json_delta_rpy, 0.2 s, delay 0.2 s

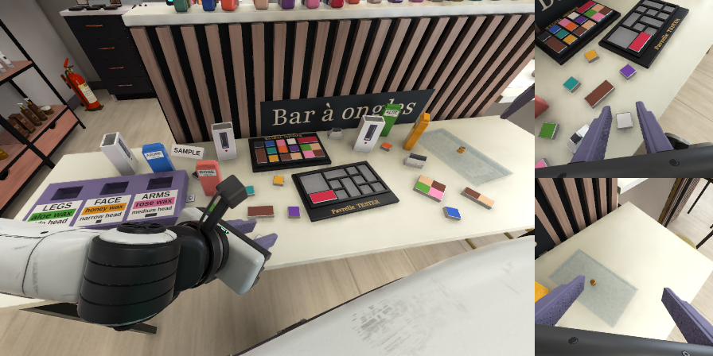R 283 -741 181, 26 -56 -79, -91 -42 0, 128. L 322 -81 58, 35 -52 -78, -83 -56 1, 41. Base. Camera 144 -28 430, 62 -24 -74, -35 -94 0

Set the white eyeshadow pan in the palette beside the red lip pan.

{"left": {"position": {"x": 2.4, "y": 1.4, "z": -8.1}, "rotation": {"roll": 0.4, "pitch": -0.2, "yaw": 0.1}}}
